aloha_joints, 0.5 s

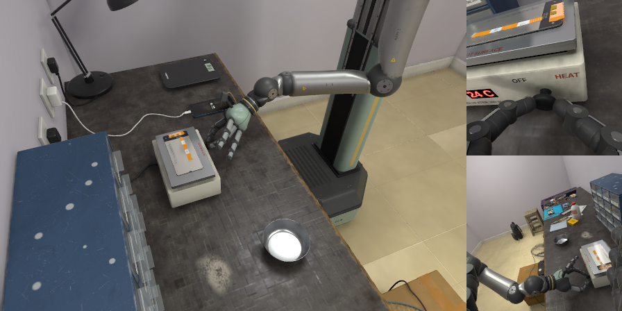R joints 56 48 -36 91 -64 44 156, 565 -108 455, -4 99 -13, 96 0 -29, 126, tips 0 -75 145, 23 74 147, 0 74 147, -23 74 147. L joints -1 12 -35 93 46 -30 78, 603 206 41, 87 24 -43, 8 -93 -35, 17, tips 0 18 145, 23 -95 136, 0 -16 146, -23 -97 134. Torso joints 779. Camera 799 899 734, -25 -64 -72, -93 36 0
[-0.012, 0.215, -0.614, 1.623, 0.799, -0.519, 1.367, 0.13, 0.000, 0.018, 0.145, 0.023, -0.095, 0.136, 0.000, -0.016, 0.146, -0.023, -0.097, 0.134, 0.981, 0.833, -0.622, 1.588, -1.124, 0.774, 2.729, 1.00, 0.000, -0.075, 0.145, 0.023, 0.074, 0.147, 0.000, 0.074, 0.147, -0.023, 0.074, 0.147, 0.779]

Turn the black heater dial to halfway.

[0.069, 0.151, -0.747, 1.449, 1.059, -0.396, 1.050, 0.01, 0.000, 0.013, 0.143, 0.023, -0.094, 0.137, 0.000, -0.009, 0.144, -0.023, -0.098, 0.134, 0.980, 0.833, -0.622, 1.589, -1.124, 0.774, 2.729, 1.00, 0.000, -0.075, 0.145, 0.023, 0.074, 0.147, 0.000, 0.074, 0.147, -0.023, 0.074, 0.147, 0.780]
